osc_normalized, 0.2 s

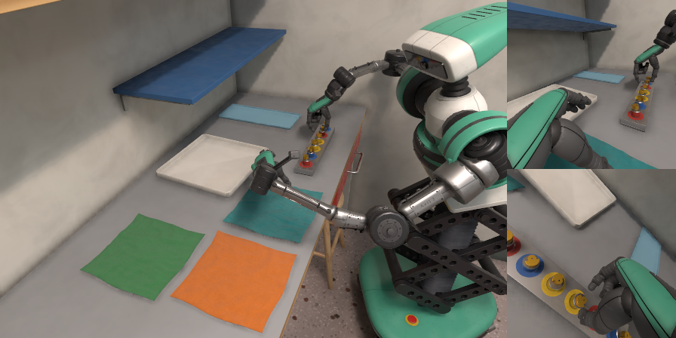R 424 -294 86, -13 4 -99, 96 -23 -13, 19, tips 15 23 124, 16 71 126, 7 44 74, -10 40 66, -22 39 59. L 581 34 115, -40 -54 -74, -45 82 -35, 96, tips 15 12 123, 21 -106 124, 4 -106 125, -12 -107 122, -28 -104 102. Base. Camera 582 979 760, 7 -82 -56, -100 -5 -5

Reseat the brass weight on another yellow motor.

[-0.005, -0.006, -0.007, -0.001, 0.003, -0.022, 0.61, 0.000, 0.000, 0.000, 0.000, 0.000, 0.000, 0.000, 0.000, 0.000, 0.000, 0.000, 0.000, 0.000, 0.000, 0.000, 0.000, 0.000, 0.000, 0.000, 0.000, 0.000, -1.00, 0.000, 0.000, 0.000, 0.000, 0.000, 0.000, 0.000, 0.000, 0.000, 0.000, 0.000, 0.000, 0.000, 0.000, 0.000, 0.000, 0.000, 0.000]
